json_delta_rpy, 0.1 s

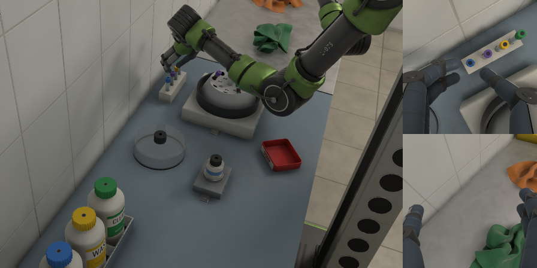R 452 -606 257, 60 -60 -54, -72 -69 -4, 126, tips 0 -75 146, 12 74 147, -12 74 147. L 582 -62 143, 42 -16 -89, -56 -82 -11, 26, tips 0 22 146, 12 -21 146, -12 -21 146. Base. Camera 173 1145 973, 18 -74 -65, -94 -32 11

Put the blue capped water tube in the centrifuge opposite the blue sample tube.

{"left": {"position": {"x": 1.9, "y": -0.9, "z": -4.8}, "grip": 0.21}}
